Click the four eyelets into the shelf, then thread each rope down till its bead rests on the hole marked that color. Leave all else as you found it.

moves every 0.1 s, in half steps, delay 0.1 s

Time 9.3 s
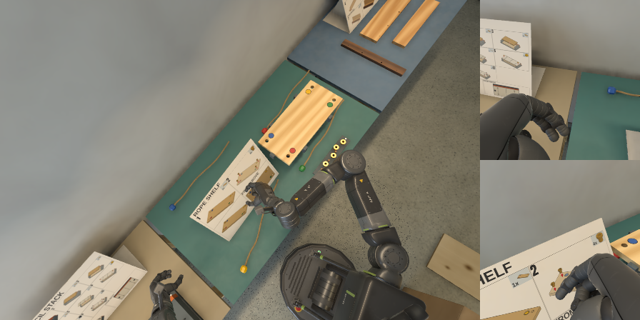C570 R476758298433574495493500600015t516525623i516566624m506543573r490541565l478539559e571739320 L409745223528586543596476486036t515479624i524429625m506427625r490460566l478461560e463742150

Rt499489503i498514503r500500501l500500501
L502498498
hold
hold
R503496497
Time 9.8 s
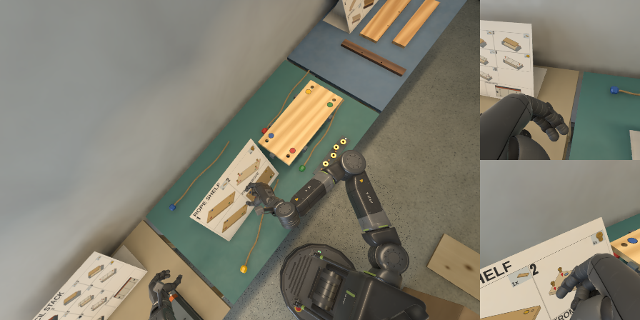C570 R476758298433574495493500600023t515521625i515573625m506544575r490541566l479539560e571739320 L408745223528587542596476486038t515479624i524427625m506426625r490459566l478461560e463741151

L503496497
R503496495
hold
R502496498
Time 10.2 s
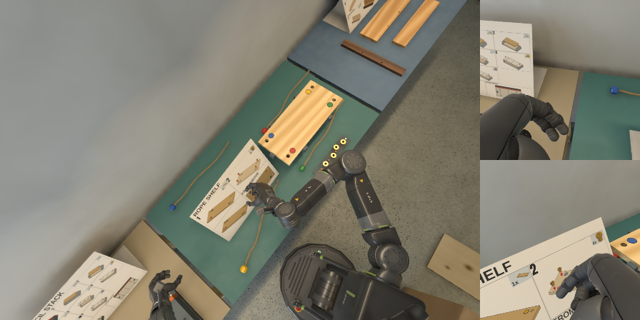C570 R476757297433574495493500600023t515521625i515573625m506544575r490541566l479539560e571739320 L408745223528587542596476486038t515479624i524427625m506426625r490459566l478461560e463741151

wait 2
R502498498 B501499495
B503497484
B506495469
B509493454
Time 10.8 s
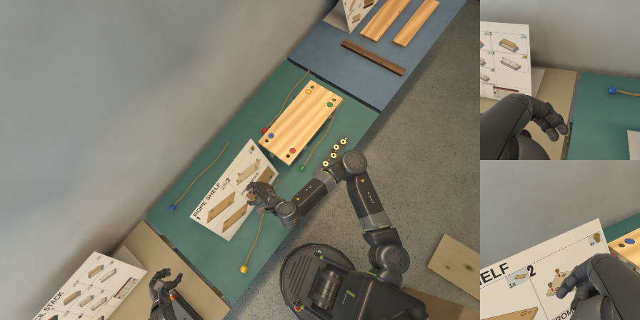C570 R478757299433574496495500600023t515521625i515573625m506544575r490541566l479539560e573739321 L409745226528586542596476484038t515479624i524427625m506426625r490459566l478461560e462741153

R501500504500498500500 B511490442
B513488433
B514488427
B514487424
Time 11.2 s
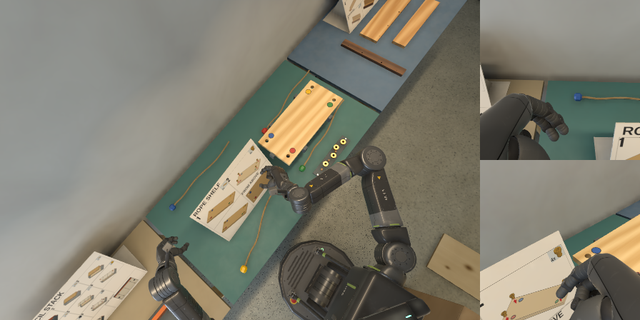C570 R493758318434575506509500600023t515521625i515573625m506544575r490541566l479539560e592739324 L414745257535586536592476469038t515479624i524427625m506426625r490459566l478461560e456741176

B513487425
B513488428
B512490437
B510491447
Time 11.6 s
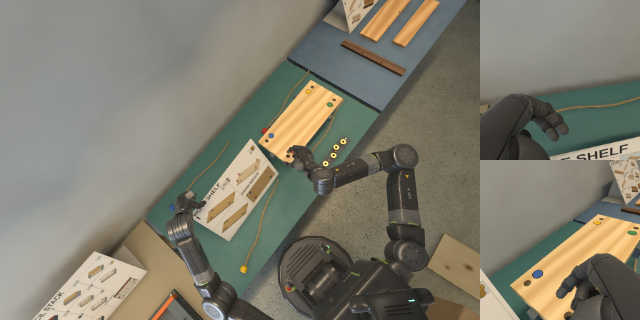C570 R521758340436574520531500595023t515521625i515573625m506544575r490541566l479539560e618739324 L430745297542587528583476450038t515479624i524427625m506426625r490459566l478461560e453741209

B508493459
B505496473
B502498489
hold
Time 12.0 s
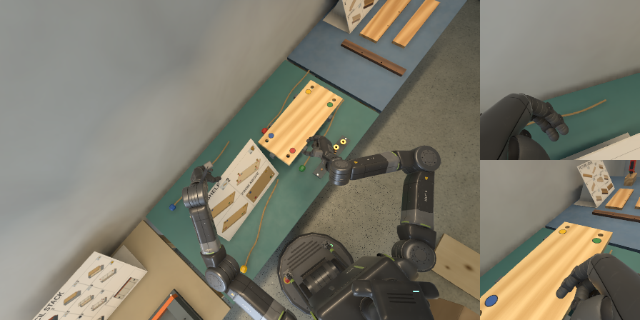C570 R539758349439574528542500591023t515521625i515573625m506544575r490541566l479539560e633739321 L443745318545587522577476440038t515479624i524427625m506426625r490459566l478461560e455741227

R499496494
hold
hold
hold
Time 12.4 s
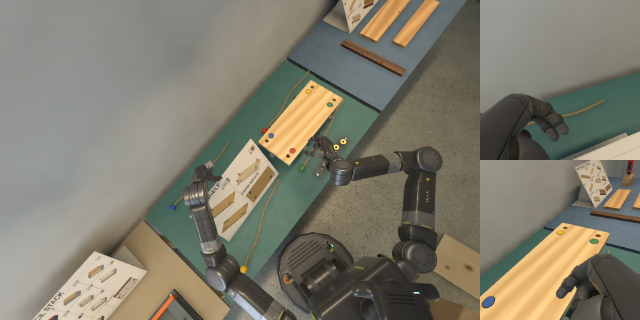C570 R539757348439574529543500591023t515521625i515573625m506544575r490541566l479539560e634739321 L443745318545586523576476440038t515479624i524427625m506426625r490459566l478461560e455741228

hold
hold
hold
hold
hold
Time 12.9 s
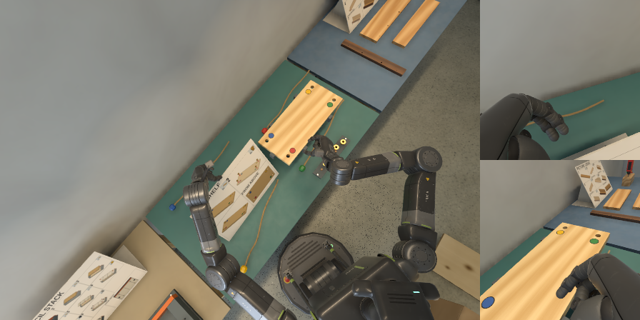C570 R539758349440574528543500590023t515521625i515573625m506544575r490541566l479539560e634739321 L444745318545587523576476440038t515479624i524427625m506426625r490459566l478461560e455741228

L518528488t500496500i500505500m500505500
L535558480500498500500
L538572477t500496500i500505500m500505500
L531560483t500496500i500505500m500505500
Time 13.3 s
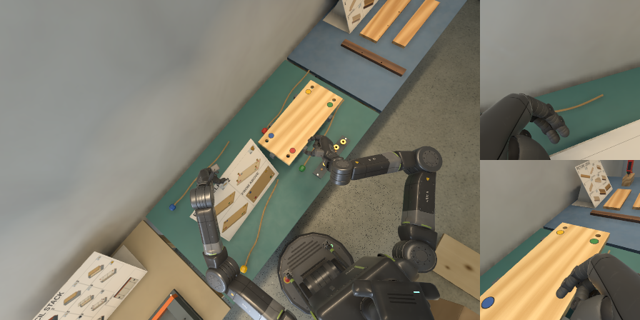C570 R539758349439574528543500591023t515521625i515573625m506544575r490541566l479539560e634739321 L448752316544587523577476441030t515476624i524431625m506430625r490459566l478461560e454747226

L522546487i500505500m500505500
L519534492t500496500i500505500m500499500
L509514494t500496500i500500499m500497500
Lt500496500i500499500
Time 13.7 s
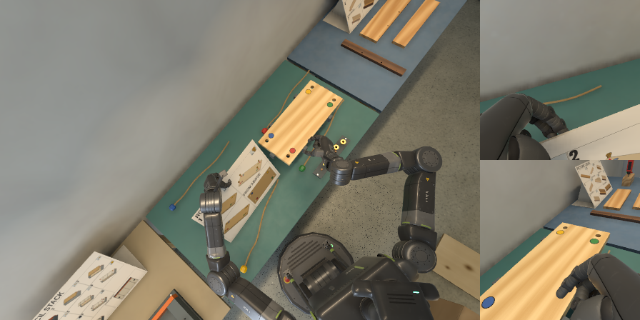C570 R539757349440574528543500590023t515521625i515573625m506544575r490541566l479539560e634739321 L452761314544587523577477441023t515472624i524435626m507433625r490459565l478461560e453756222

Lt500496500
Lt499496500
Lt499496500
Lt500496500
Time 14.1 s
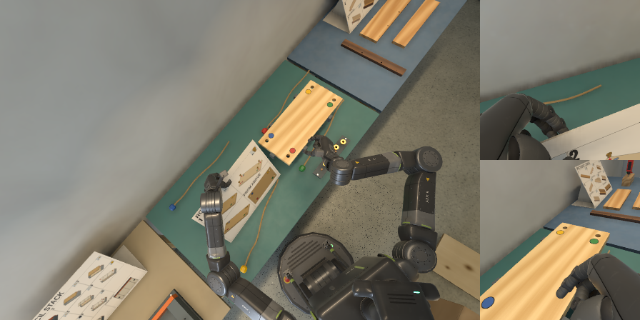C570 R539758349439574528543500590023t515521625i515573625m506544575r490541566l479539560e634739321 L452761314544587523577477441020t515468624i524433626m507431625r490459565l478461560e453756222

Lt500496500
L505504495t500496500
L512496489t500496500
L522486481t500496500
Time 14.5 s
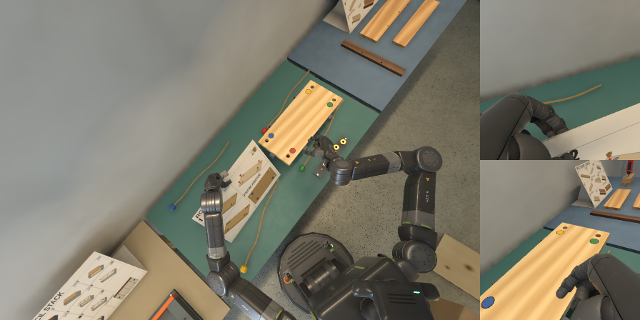C570 R539758349440574528543500590023t515521625i515573625m506544575r490541566l479539560e634739321 L453761314544587522577476441015t515462624i524433626m507431625r490459566l478461560e453756221

L538474469t500497500r500501500
L547464461t500496500
L548458455t500500499i500503500m500501500
L539450453t501493497i499507498m500505498r500500499l500499499e489484488
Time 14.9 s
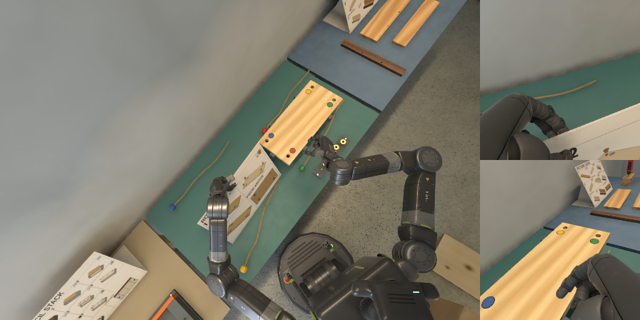C570 R539757349439574528543500591023t515521625i515573625m506544575r490541566l479539560e634739321 L461755307544587523577476441012t515458624i524433626m507431625r490460566l478461560e452757220

L517438453t502482491i498513496m499510496r500500497l501500498e479460480
L493428457t504472485i498517494m499515494l501500497e471436469
L480424463t503476486i498513495m499513495r500500497l501499497e473426471
L482428471t503485492i499510497m500507498r500500497l501499497e484434481
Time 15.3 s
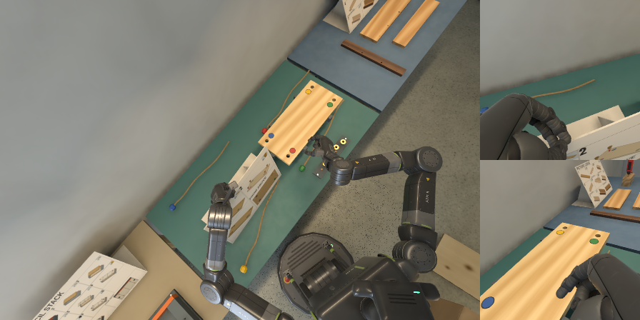C570 R539758349439574528543500590023t515521625i515573625m506544575r490541566l479539560e634739321 L462741299544587523577476441000t516445618i523441624m506442621r490460563l479461557e447746214

L490452484t499515507i500497502m501495504r500500503l500500503e492456490
Lt499512506i501500502m501498504e497482497
Li501501501m500500503
L500498500i500504500m500504500
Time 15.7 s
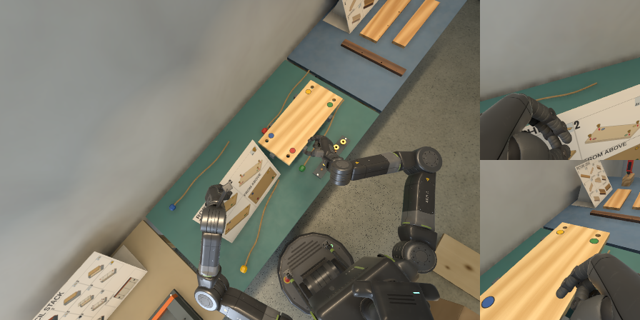C570 R539758349440574528543500590023t515521625i515573625m506544575r490541566l479539560e633739321 L460736297545587523577476441001t515455623i524439626m506439625r490460565l479461559e446741213

Li500506500m500505500
L497500503t500511501i499498500m500498500
L490506512t500516500i500490499m500490500
L483514526t500520500i500484500m500484500
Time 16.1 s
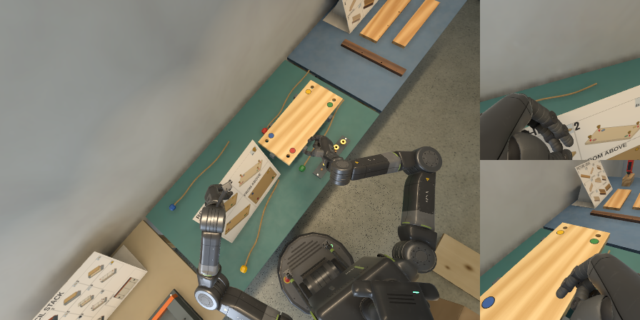C570 R539757349440574528543500590023t515521625i515573625m506544575r490541566l479539560e633739321 L460736298545587523577476441004t515461625i524443626m506442625r490460566l479461560e446741213

L475520536500498500500t500518500i500483500m500484500
L470522541
L468522544
L470522541
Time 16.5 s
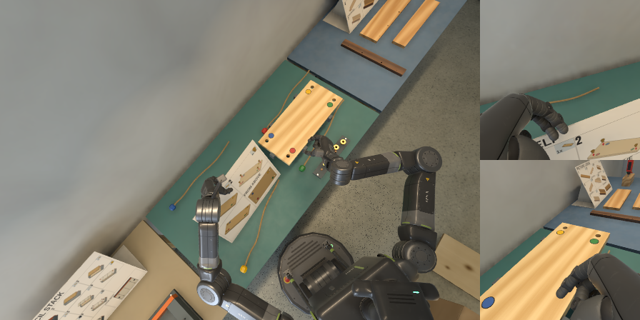C570 R539758349440574528543500590023t515521625i515573625m506544575r490541566l479539560e633739321 L454740306545586523577475441042t515481625i524424625m506424625r490460566l479461560e448741217

L470522541
L473526538502498500500
L475532536
L481534525
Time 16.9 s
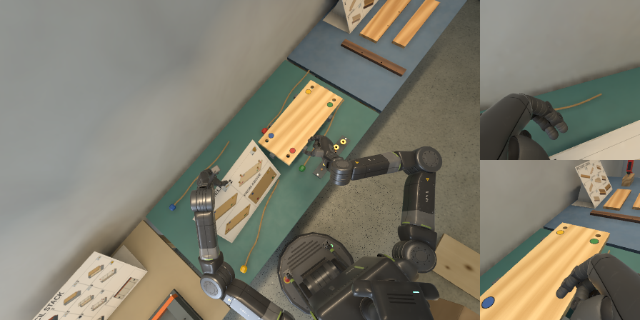C570 R539758349440574528543500590023t515521625i515573625m506544575r490541566l479539560e634739321 L448747315545586523577475442044t515483625i524423625m506424625r490460566l479461560e451742222

L490530512500498502500
L498520502
hold
L499500496
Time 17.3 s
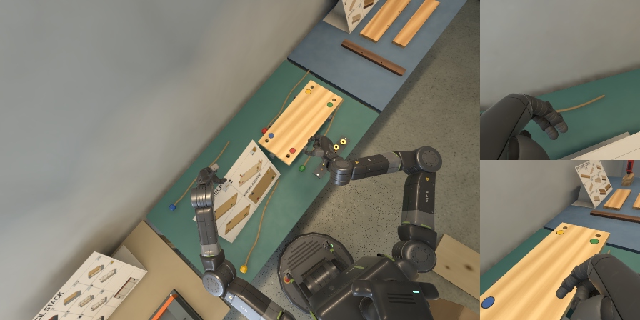C570 R539758349440574528543500590023t515521625i515573625m506544575r490541566l479539560e634739321 L447751317544587524578476442044t515483625i524423625m506424625r490460566l479461560e452744223

hold
hold
L515526493t500495500i500503500m500503500
L526552488t500493500i500505500m500505500
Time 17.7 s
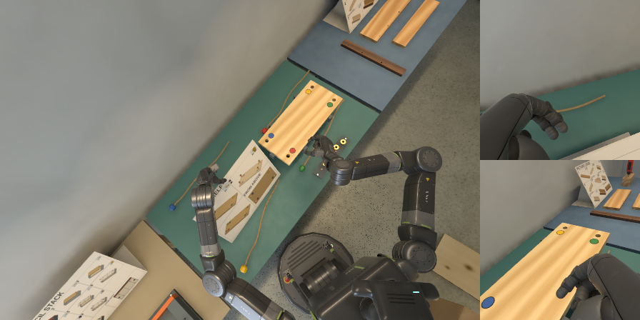C570 R539757349439574528543500590023t515521625i515573625m506544575r490541566l479539560e634739321 L447753317544587524578476442043t515482625i524424625m506424625r490460566l479461560e451745222

L526554488t500493500i500505500m500505500
L516532490t500494500i500505500m500505500
L509514494t500495500i500505500m500505500
Lt500495500i500505500m500505500
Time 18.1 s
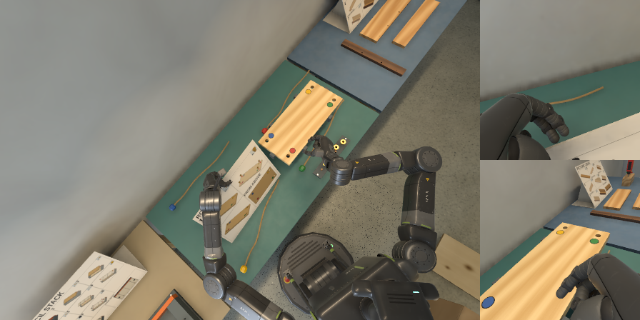C570 R539758349440574528543500590023t515521625i515573625m506544575r490541566l479539560e634739321 L451761315544587524578476442030t515474625i524430625m506430625r490460566l479461560e450751220

Lt500495500i500505500m500505500
Lt500495500i500505500m500505500
Lt500496500i500505500m500505500
Lt500495500i500505500m500505500
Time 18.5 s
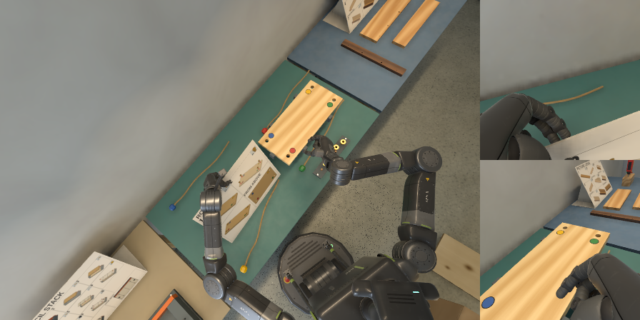C570 R539757349440574528543500590023t515521625i515573625m506544575r490541566l479539560e634739321 L451761315544587524578476442018t515469625i524436625m506436625r490460566l479461560e450752219

Lt500495500i500505500m500505500
Lt500495500i500505500m500505500
Lt500495500i500506500m500505500
L503498497t500495500i500506500m500505500
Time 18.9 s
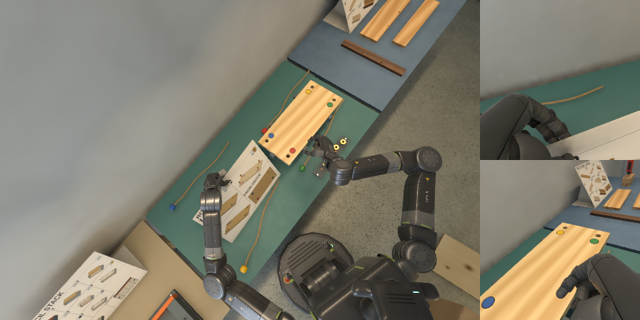C570 R539758349440574528543500590023t515521625i515573625m506544575r490541566l479539560e634739321 L451761315544587524578476442005t515462625i524442626m506443626r490460566l479461560e450752220

L512490491t500495500i500506500m500505500
L522480481t500497500i500501500m500505500e494492491
L536470470t501486495i498508497m500505497r500500499l500500499e491490486
L547462461t503473487i497513493m499510493r500500497l500500497
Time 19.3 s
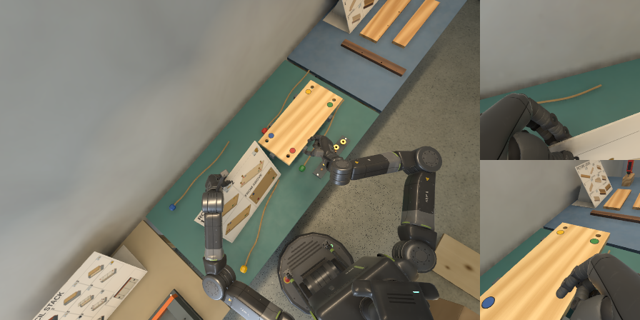C570 R539757349440574528543500590023t515521625i515573625m506544575r490541566l479539560e634739321 L454759313544587524578476442001t515461625i524444626m506446626r490460566l479461560e450751219

L548456455t504467483i496517492m499513491l501500497
L537448453t505467481i496518491m498516490r500500497
L512436450t505468482i496517492r500500497l501499497
L488424452i497516493
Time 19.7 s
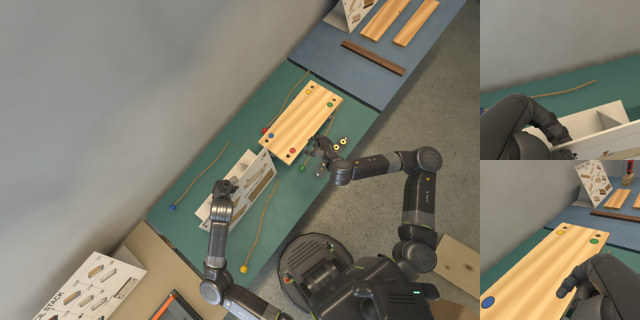C570 R539758349440574528543500590023t515521625i515573625m506544575r490541566l479539560e634739321 L462749304544587524578476443000t515458624i523447625m508446625r490460562l479461556e447748215

L477420460i497515493r500500497
L479426470t505466482i493512494r500500497l500500498
L490452484
L496478493
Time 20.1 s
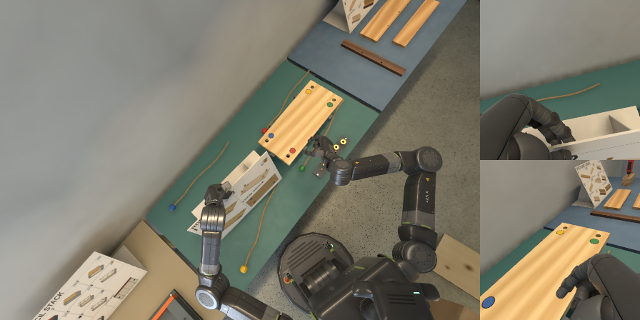C570 R539757349440574528543500590023t515521625i515573625m506544575r490541566l479539560e634738321 L458736298544587524578476442000t514458624i526448625m508445625r490460559l479460554e446742213

Lt507467482i494514494r500499498l500499498
hold
hold
L491496488500494498500i498515493m497517490r499499499l500499499
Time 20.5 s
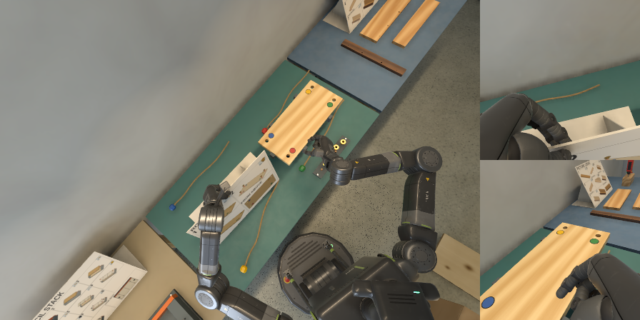C570 R539758349440574528543500590023t515521625i515573625m506544575r490541566l479539560e634739321 L458736298544587524578476442000t514458624i521447625m508445625r490459557l479459551e446741214

L481498479502486498500e489494476
L469498472502476500500e481482457
L462496465500472500500t508467482r500498499
L459496462500470500500
